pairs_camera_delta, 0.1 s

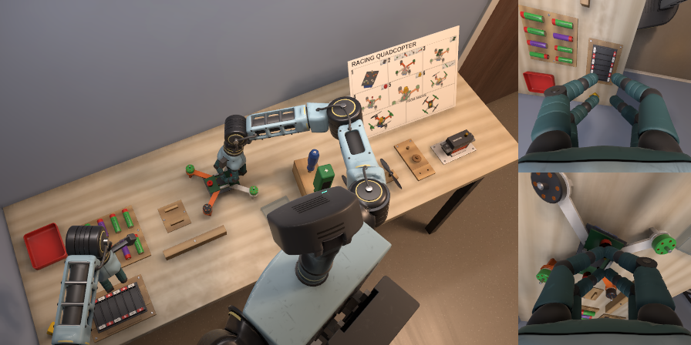R -95 8 1596, -14 58 81, 78 57 -27, 0, tips 18 -6 129, 19 6 129, -19 6 129, -19 -6 129. L -360 248 1227, -3 48 88, 59 72 -37, 16, tips 19 16 131, 19 -16 131, -19 -16 131, -19 16 131. Base. Camera 1477, 3 -48 -88

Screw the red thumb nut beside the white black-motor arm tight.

R: position x=-6 y=-2 z=+9 rotation rx=-1.9 ry=+15.5 rz=+29.1 thumb thumb_x=+1 thumb_y=-1 thumb_z=+1 index index_x=+0 index_y=+0 index_z=+1 middle middle_x=+0 middle_y=-1 middle_z=+0 ring ring_x=+0 ring_y=+1 ring_z=+0 | L: position x=-1 y=-1 z=+1 grip=+1 thumb thumb_x=+0 thumb_y=+0 thumb_z=+0 index index_x=+0 index_y=+0 index_z=+0 middle middle_x=+0 middle_y=+0 middle_z=+0 ring ring_x=+0 ring_y=+0 ring_z=+0 | base forward=+0 left=+0 turn_left=+0.0
